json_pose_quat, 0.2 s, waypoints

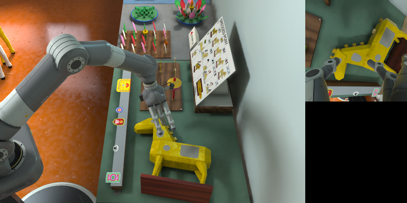R 706 -4 153, 8 -34 -94, -26 -92 31, 81, tips 0 -60 176, 30 125 157, 0 44 178, -30 125 157. Base. Camera 279 -698 1266, 31 55 -78, 87 -50 -1
{"arm": {"position": [0.706, -0.004, 0.153], "rotation": [0.166, 0.977, -0.121, 0.063], "gripper": 0.081, "thumb": [0.000, -0.060, 0.176], "index": [0.030, 0.125, 0.157], "middle": [0.000, 0.044, 0.178], "ring": [-0.030, 0.125, 0.157]}, "base": [0.000, 0.000, 0.000]}

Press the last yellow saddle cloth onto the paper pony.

{"arm": {"position": [0.698, 0.050, 0.158], "rotation": [0.200, 0.975, -0.050, 0.079], "gripper": 0.061, "thumb": [0.000, -0.050, 0.176], "index": [0.030, 0.124, 0.157], "middle": [0.000, 0.032, 0.178], "ring": [-0.030, 0.124, 0.157]}}
